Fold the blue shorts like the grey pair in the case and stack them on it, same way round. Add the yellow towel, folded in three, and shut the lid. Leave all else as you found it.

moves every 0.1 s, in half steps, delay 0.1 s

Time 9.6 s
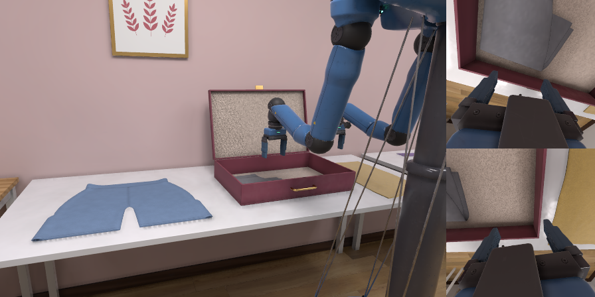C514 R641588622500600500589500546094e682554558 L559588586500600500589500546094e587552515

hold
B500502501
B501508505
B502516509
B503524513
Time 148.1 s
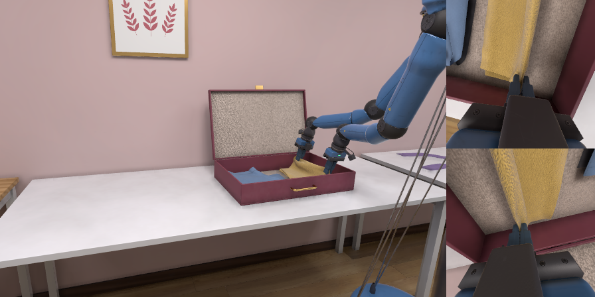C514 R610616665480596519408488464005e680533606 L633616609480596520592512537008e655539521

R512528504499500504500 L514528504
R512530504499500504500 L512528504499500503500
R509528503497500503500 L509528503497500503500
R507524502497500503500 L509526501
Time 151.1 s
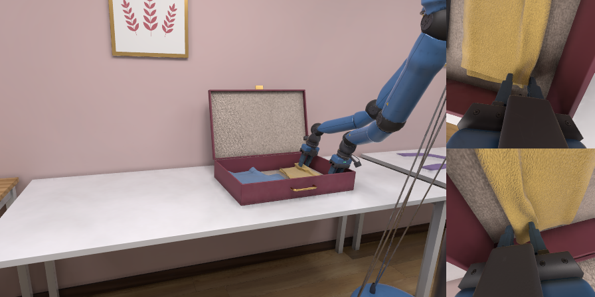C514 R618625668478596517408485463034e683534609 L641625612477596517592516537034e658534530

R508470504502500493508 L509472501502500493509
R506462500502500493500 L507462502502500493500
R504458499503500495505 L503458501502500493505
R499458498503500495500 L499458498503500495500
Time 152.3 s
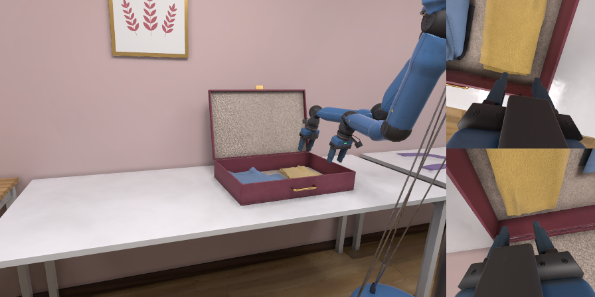C514 R617599666487596523407496463055e686537602 L639599610486596523593504537054e656540517

R492486496 L494486496
L497494499
hold
hold
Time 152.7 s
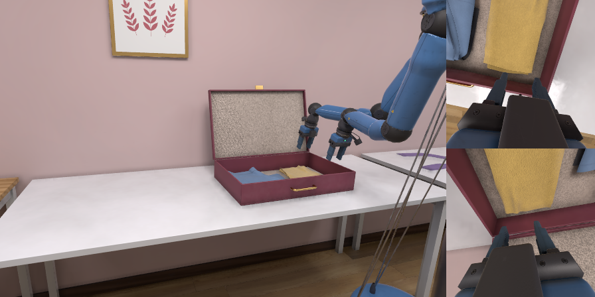C514 R616597666487596523407497463055e685537602 L638597609486596524593504537054e656541516

hold
B500501497
B501503488
B503507476
B506512464
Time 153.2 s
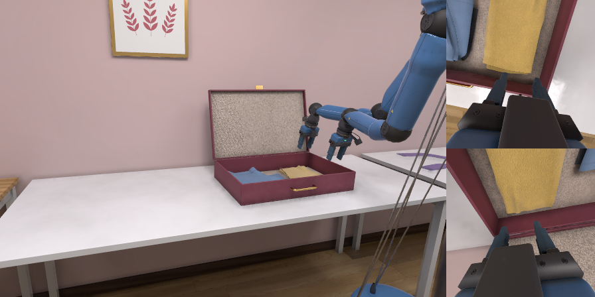C514 R618597667487596524407497464055e686537602 L639597610487596524593504536054e656541516

B507515453
B509517443
B510520435
B511522430
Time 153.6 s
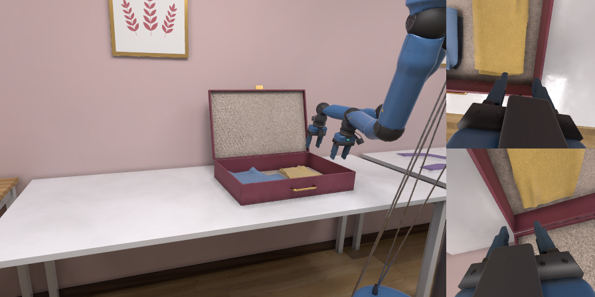C514 R633597674491596525403497478055e692537600 L647597615490596525597504522054e650541520

B511522426
B511522425
B511522427
B510521431
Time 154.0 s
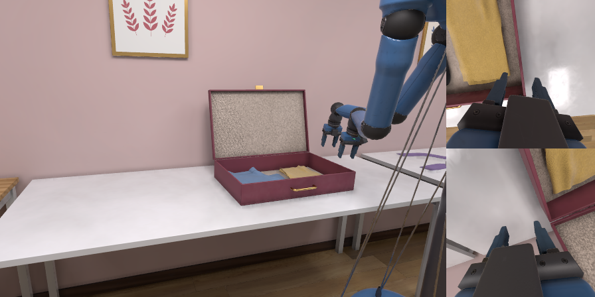C514 R659597681497596527400497500055e700537595 L659597620496596527600504500054e641541527

B509519437
B508517445
B507514454
B505510465
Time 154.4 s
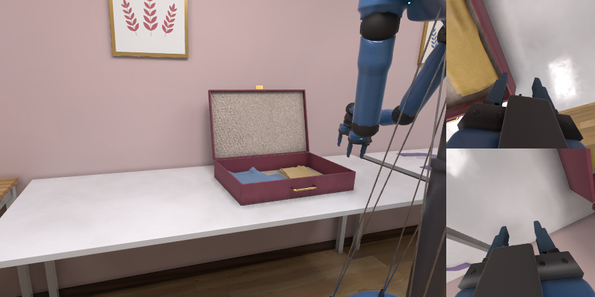C514 R683597682502596527402497519055e707537590 L671597622501596527598504481054e635541534

B503506478
B501503490
hold
hold
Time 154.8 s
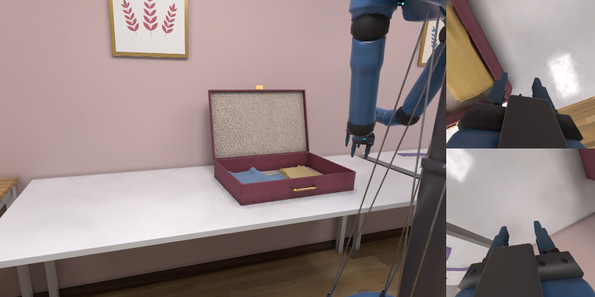C514 R692597681504596526404497527055e709537588 L676597623503596527596504473054e634541538

R499498498
hold
hold
hold
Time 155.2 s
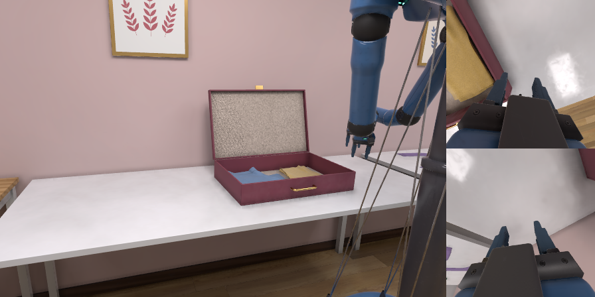C514 R692597681504596527404497527055e709537588 L676597622503596527596504473054e634541537

hold
hold
L497498499
L494496500
L487492500502498499500
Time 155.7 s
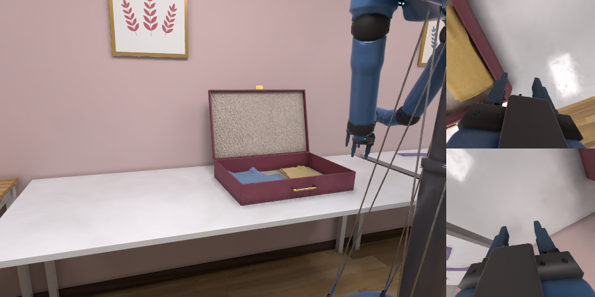C514 R692597681504596526404497527055e709537588 L676597622503596527596504473054e634541537

L481488500502496499503
L473484502502494499500
L467480502504494499500
L463476502504494501500
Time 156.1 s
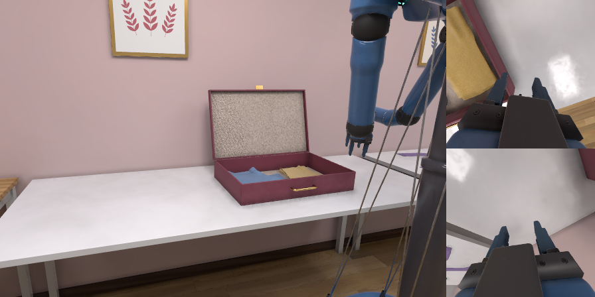C514 R692597681504596526404497527055e709537588 L672594623503596528597504476054e632542536

L457472504506492500500
L449470504506490498500
L441466507506488498504
L436460511506488500500
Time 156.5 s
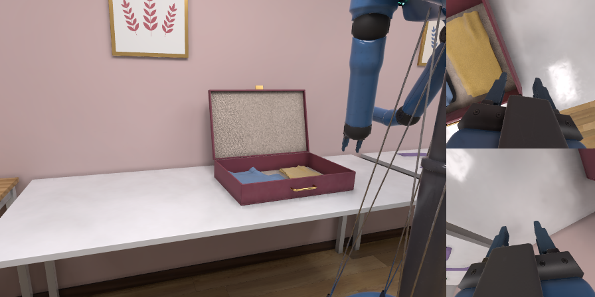C514 R692597681504596526404497527055e709537588 L662588623502595532598504482057e628543532

L430456512508488499500
L429454515508488497500
L430454517508486499504
L431452521508486499500
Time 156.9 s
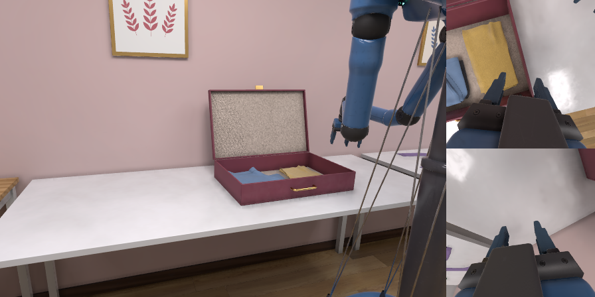C514 R692597681504596526404497527055e709537588 L647579626501593538600503491061e624544530

L429452521508486499500
L430452523508486499500
L432452524508486499503
L433450526508488499500
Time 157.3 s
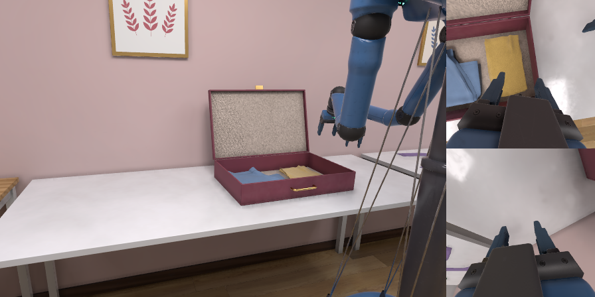C514 R692597681504596527404497527055e709537588 L631568631497590543600502502065e621544531

L433450528508488499500
L435450532508486499500
L437450531506488498503
L437448533504490501500
